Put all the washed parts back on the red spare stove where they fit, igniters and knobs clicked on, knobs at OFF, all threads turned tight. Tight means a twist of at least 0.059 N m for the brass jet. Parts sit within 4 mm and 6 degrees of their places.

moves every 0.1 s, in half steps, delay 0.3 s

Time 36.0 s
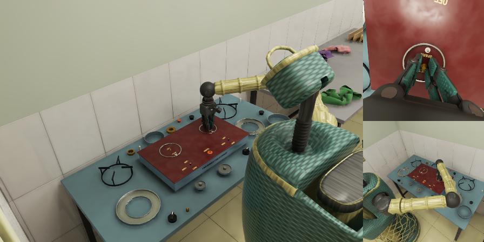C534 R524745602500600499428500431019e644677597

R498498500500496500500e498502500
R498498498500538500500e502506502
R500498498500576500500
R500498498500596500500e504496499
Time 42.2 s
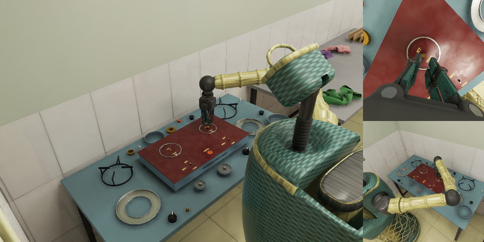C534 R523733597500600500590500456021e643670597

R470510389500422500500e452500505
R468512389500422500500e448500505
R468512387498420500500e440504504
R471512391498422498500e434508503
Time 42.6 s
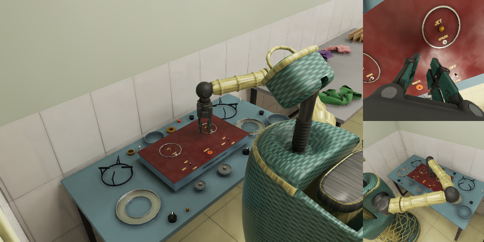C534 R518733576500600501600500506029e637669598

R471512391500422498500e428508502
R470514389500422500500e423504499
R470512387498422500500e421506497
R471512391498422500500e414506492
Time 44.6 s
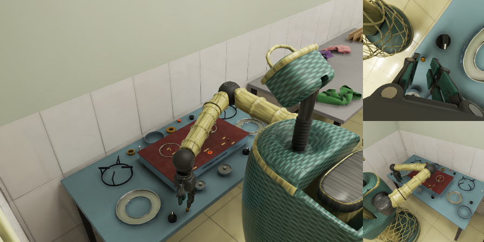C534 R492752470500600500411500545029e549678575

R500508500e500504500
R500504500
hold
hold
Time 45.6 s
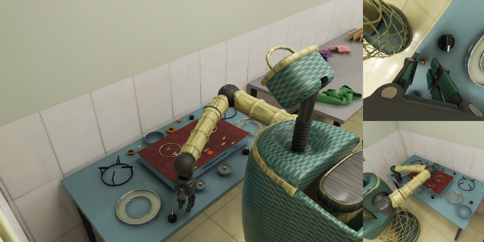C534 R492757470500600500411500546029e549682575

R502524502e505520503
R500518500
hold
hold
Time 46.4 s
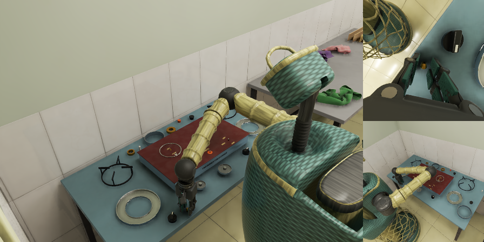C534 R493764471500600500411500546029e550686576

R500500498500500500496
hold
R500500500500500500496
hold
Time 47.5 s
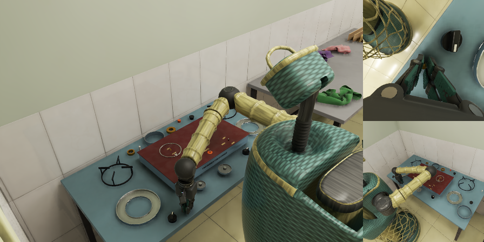C534 R493762471500600500411500546011e550685576

R486444560500462498500e544470526
R479460584500448500500e557478532
R476476600500438500500e565488535
R473480609500432500500e563488530
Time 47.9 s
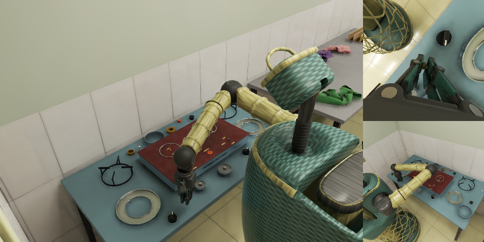C534 R492749475500600500407500538011e553677578

R473482609502430500500e558496528
R475482609502428500500e556494525
R475484609502428502500e549494519
R475486609502430502500e547498518
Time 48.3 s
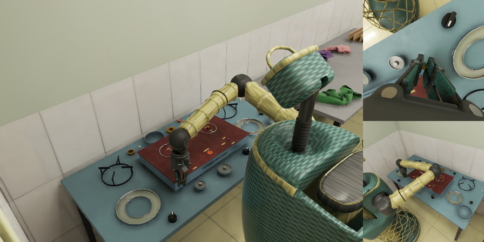C534 R487742495500600499400500495011e566673585

R473482609502430500500e536498513
R475484609502430500500e530500510
R473482609500430500500e530498510
R474484607500430500500e523498507
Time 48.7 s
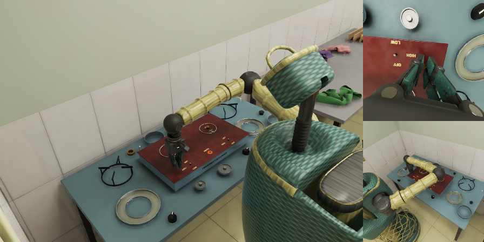C534 R480738519500600500417500445011e577673590

R477490596502436502500e517504506
R479494582502446502500e513504504
R485504555502462502500e504504501
R492514529502478500500e500506500
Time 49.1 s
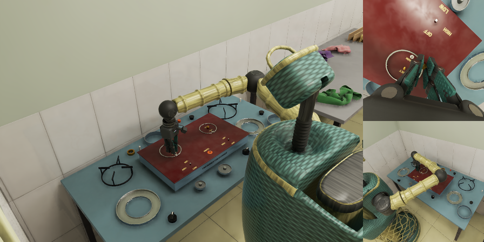C534 R474735542501600499455500411011e583673592

R495512511e498508500
R498508500500498500500e498508500
R500508498e500502500
R500512500e500504500
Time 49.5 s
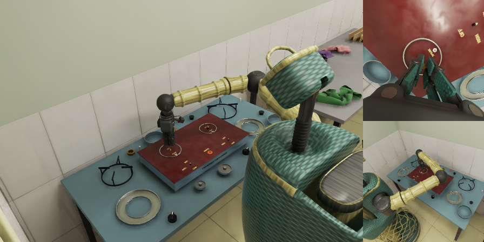C534 R471735556500600500483500401011e585674593

R500510500
R500510498
R500510498
R500508500
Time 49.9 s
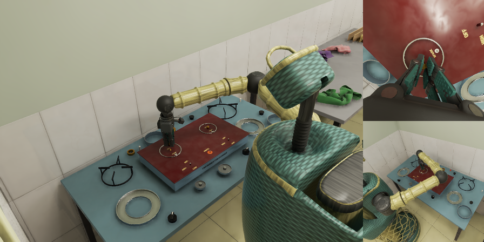C534 R471737556500600500484500401011e585675593

R500504500
R500502500
hold
hold
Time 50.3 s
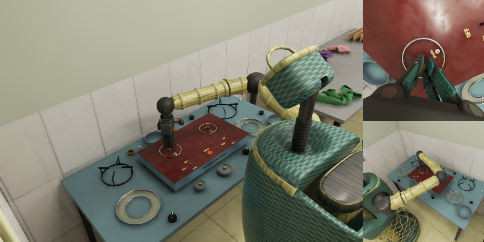C534 R471739556500600500484500401011e585676593

hold
R502502498
R504506497
R504508499
R502508500
R500508500
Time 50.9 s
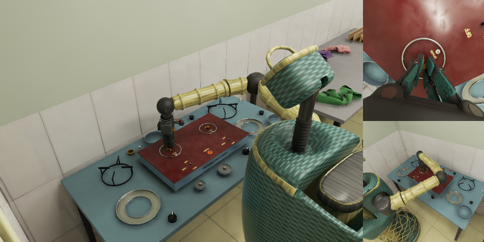C534 R471740556500600500484500401011e585676593

R500508498
R500508498
R500508500e500510500
R500508500e498512500
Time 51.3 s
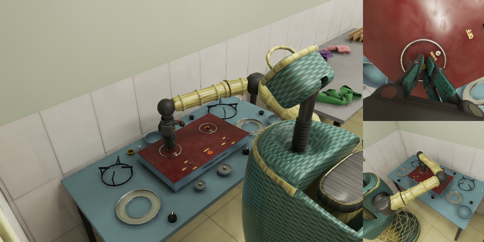C534 R471742556500600500484500401011e585677593

R500508500
R500506498
hold
R500500500
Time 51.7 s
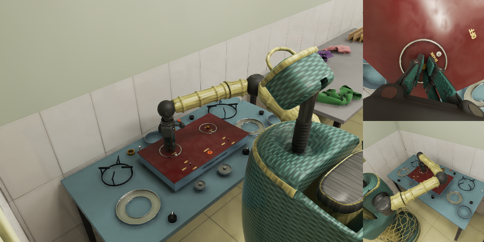C534 R471744556500600500484500401011e585679593

hold
hold
hold
hold
hold
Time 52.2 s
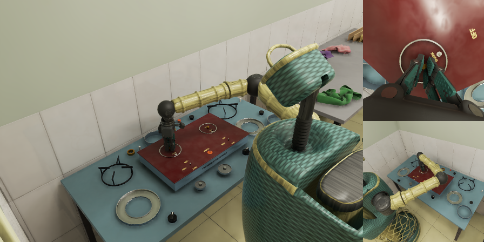C534 R471744556500600500484500401011e585678593

R500502498500516500500
R500502498500536500500
R500504498500564500500e500500500
R500504498500588500500e500504500
R500504498500600500500e500502500
R500502498500602500500e500502500
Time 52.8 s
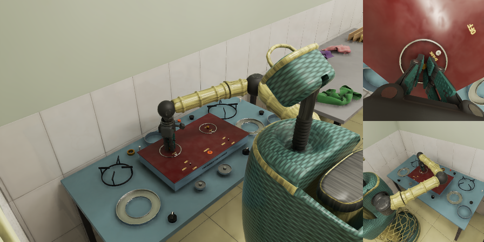C534 R471744556500600500472500404011e585678593

R500502498500602500500e500502500
R500502498500602500500e500500500
R500502498500602500500e500500500
R500502498500602500500e500500500
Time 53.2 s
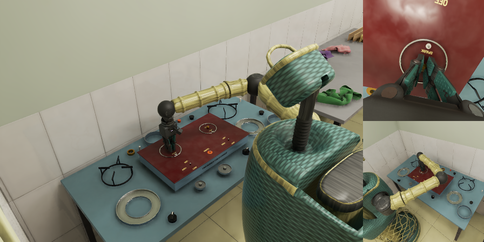C534 R471744556500600500417500444011e585678593

R500502498500602500500e504502501
R500502498500602500500e504502501
R500502498500602500500e504502501
R500502498500602500500
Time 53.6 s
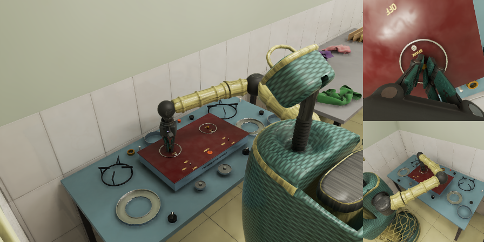C534 R471744556500600500401500517011e585678593

R500502498500602500500e500498500
R500502498500602500500e500502500
R500502498500600500500e504504501
R500502498500602500500e500500500
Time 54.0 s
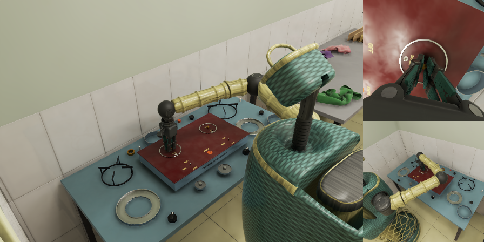C534 R471744556500600500440500580011e585677593

R500502498500602500500e500500500
R500502498500602502500e500502500
R500502498500602502500
R500502498498602500500e500500500
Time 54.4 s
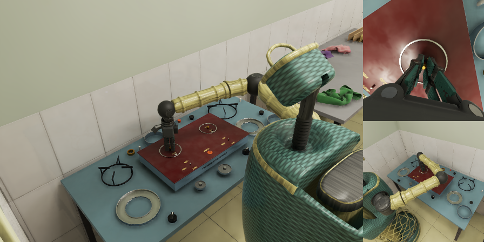C534 R471744556500600500511500599011e585677593

R500502498498600500500e500502500
R500502498500600500500e500500500
R500502498500602500500e500500500
R500502498500602500500e504502501
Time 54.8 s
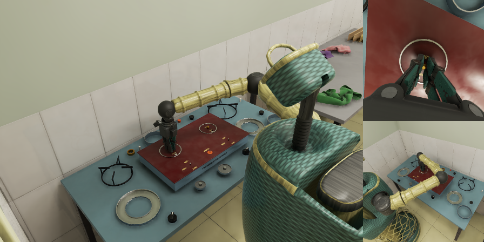C534 R471744556500600500577500564011e585676593

R500502498500600500500e500500500
R500502498500600500500e500500500
R500502498500600502500e500500500
R500502498500586502500
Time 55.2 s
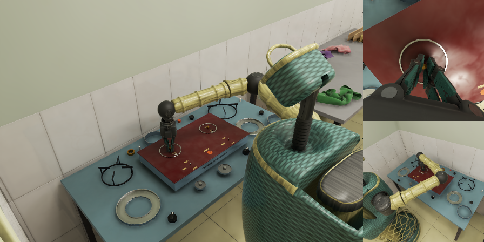C534 R471744556500600501600500494011e585676593

R500502498498564500500e500500500
R500502498498536500500
R500502498500514500500
hold
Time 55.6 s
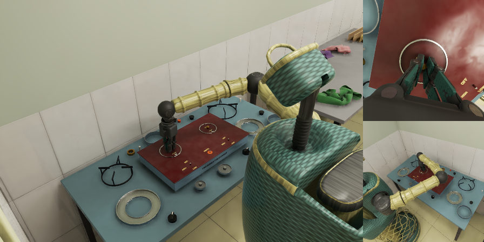C534 R471744556500600501572501430011e585675593

hold
R500504498500482500510
R500504498500462500509e500506500
R500504498500434500500e500508500
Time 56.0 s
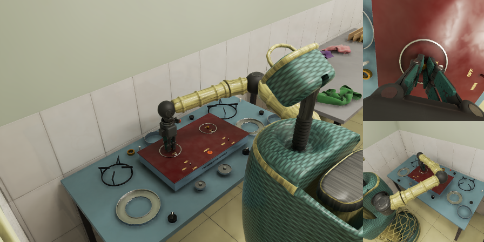C534 R471744556500600501559500419011e585675593

R500500500500412500500e504506501
R500498500500400500500e500500500
R500500500500398500500e500500500
R500500500500400500500e500502500
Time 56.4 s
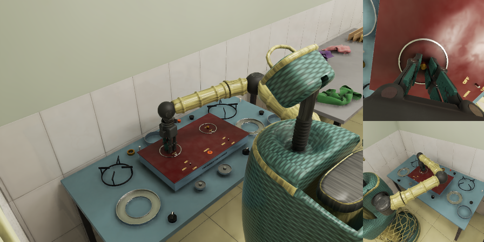C534 R471745556500600500579500438020e585676593

R500498500500400500500e500502500
R500500500500400500500e500502500
R500500500500396500500e498504500
R500500500500396500500e498504498
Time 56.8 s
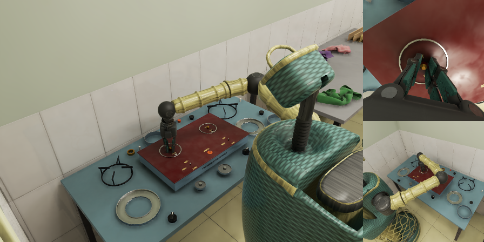C534 R471745556500600500600500509020e585677593

R500500498502398500500e500500500
R500502498502400500500e500504500
R498496500500398500500e500498500
R500502498500400500500e500502500
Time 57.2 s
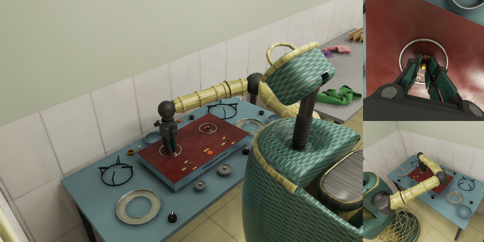C534 R471745556500600500566501575020e585677593

R500500500500400500500e500500500
R500500500500400500500e500500500
R500500500500398500500e500502500
R500498500500398500500e500502500
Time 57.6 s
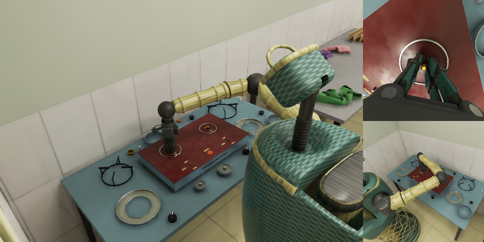C534 R471745556500600500496500600020e585677593

R500500500500400500500e500502500
R500500498500400500500e500502500
R500500498502400500500e500502500
R500498500502398500500e500500500
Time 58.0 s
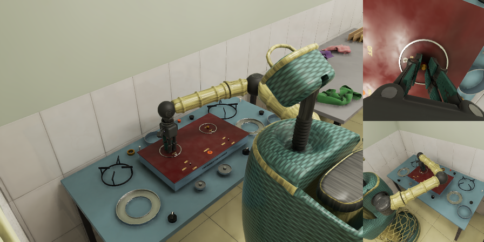C534 R471745556500600499429500570020e585678593

R500498500500398500500e500500500
R500500500500398500500e500500500
R500500500500398500500e500502500
R500500500500398500500e500500500
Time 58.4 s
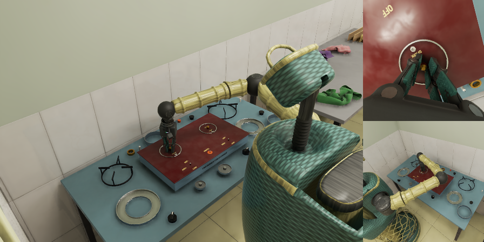C534 R471745556500600500400500503020e585678593

R500500498500398500500e500502500
R500500498500398500500e500502500
R500500500500400500500e500500500
R500498500500406500500e500500500
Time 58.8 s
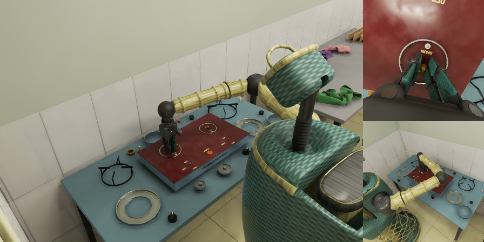C534 R471745556500600500426500433020e585678593

R500498500500422500500
R500500500500452500489e500502500
R500500500500496500500
R500502498500540500500e500502500
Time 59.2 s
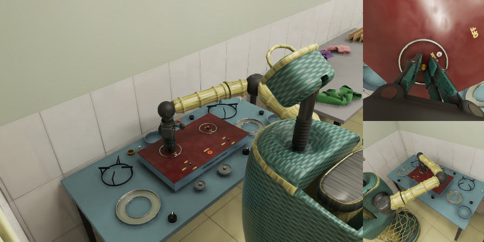C534 R471745556500600500490500400020e585678593

R500500498500576500496e500500500
R500500498500594500500e500500500
R500500498500602500500e500500500
R500500498500602500500e500500500
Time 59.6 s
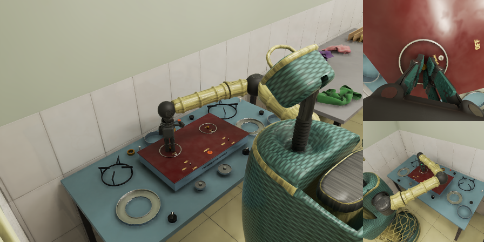C534 R471745556500600500498500400011e585678593

R500500498500600500500e500500500
R500500498500602500500e500498500
R500500498500602500500e500498500
R500498498500602500500e500500500
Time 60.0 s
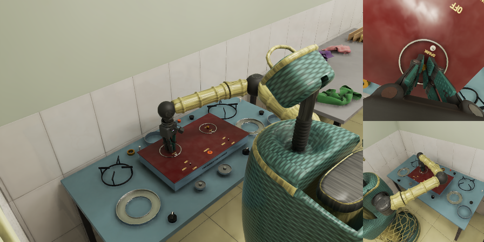C534 R471745556500600500432500427011e585678593

R500498498500600500500e504502501
R500498498500602500500e504500501
R500498498500602500500e500496500
R500498498500600500500e500498500
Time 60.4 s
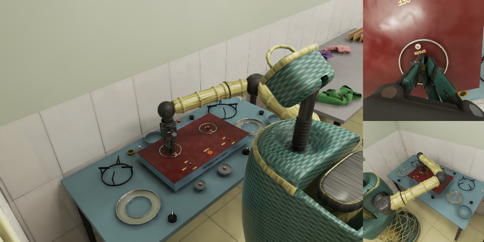C534 R471745556500600500400500493011e585678593

R500498498500602500500e500500500
R500498498500602500500e500500500
R500498498500602500500e500500500
R500498498500602500500
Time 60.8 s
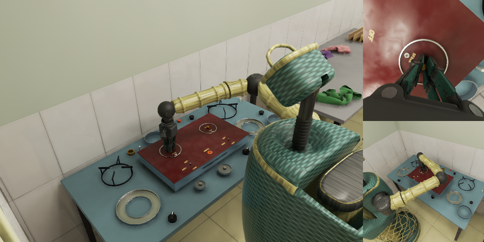C534 R471745556500600500423500564011e585678593

R500498498500602500500e500498500
R500498498500602500500
R500498498500600502500e500500500
R500498498500602502500e500502500
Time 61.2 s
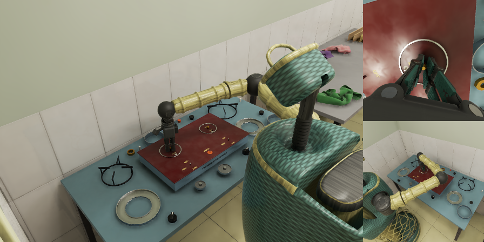C534 R471745556500600500488500599011e585677593

R500498498498602500500e500502500
R500498498498602500500e500500500
R500498498500600500500e500498500
R500498498500600500500e500498500
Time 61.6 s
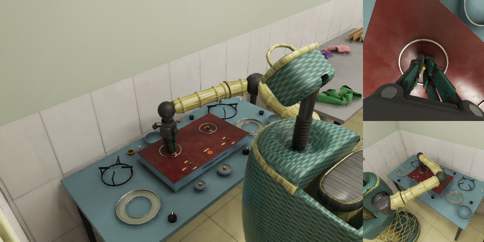C534 R471745556500600500560500580011e585677593

R500498498500602500500e500500500
R500498498500602502500
R500498498500602502500e500498500
R500498498500602500500
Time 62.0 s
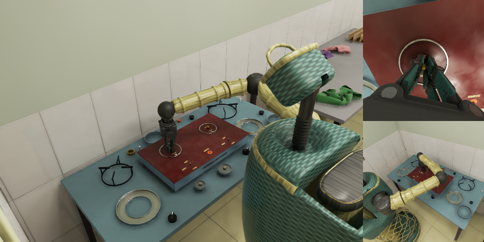C534 R471745556500600500598500518011e585677593

R500498498500588500500e500500500
R500498498500570500500
R500498498500542500500
R500498498500516500500
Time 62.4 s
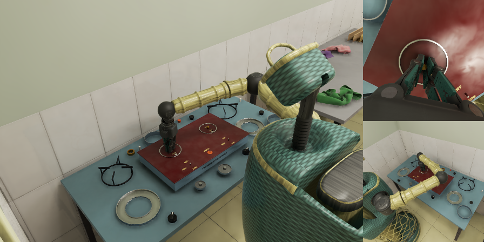C534 R471745556500600500583500445010e585676593

hold
hold
R500498498500482500510e504506501
R500498498500462500500
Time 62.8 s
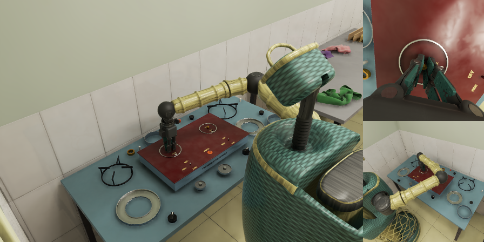C534 R471745556500600500560500420010e585675593

R500498500500436500500e504506501
R500500500500412500500
R500502500500400500500e504504501
R500500500500398500500e500504500
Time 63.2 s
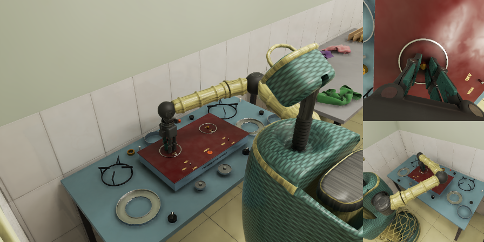C534 R471745556500600501570500429021e585676593

R500498500500398500500e500504500
R500500500500400500500e500502500
R500500500500400500500e500502500
R500500500500398500500e500502500
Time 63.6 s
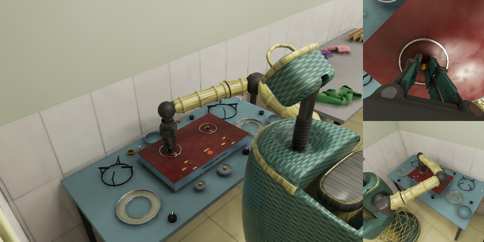C534 R471745556500600500600500491021e585676593

R500498500500398500500e500502500
R500500500502398500500e500502500
R500500498502400500500e500502500
R500500498500400500500e500500500
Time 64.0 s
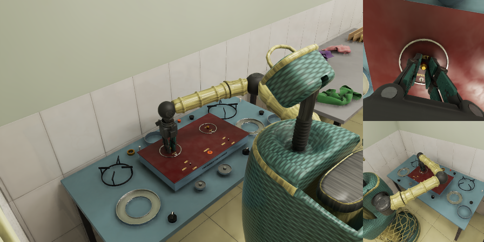C534 R471745556500600500579501561021e585677593

R500500500500398500500e500500500
R500500500500400500500e500502500
R500500500500398500500e500502500
R500498498500398500500e500502500
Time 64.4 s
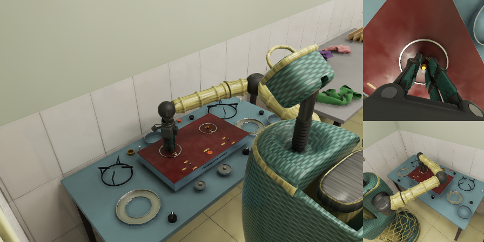C534 R471745556500600500515500599021e585677593

R500500498502400500500e498504500
R500500500502398500500e500502500
R500500500500398500500e500498500
R500502498500400500500e500502500
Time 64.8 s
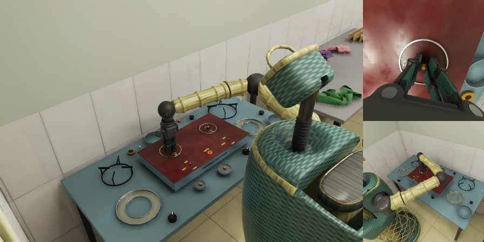C534 R471745556500600499443500582021e585678593

R498496500500398500500e500498500
R500500498500398500500e500502500
R500498500500400500500e500502500
R500498500500400500500e500502500
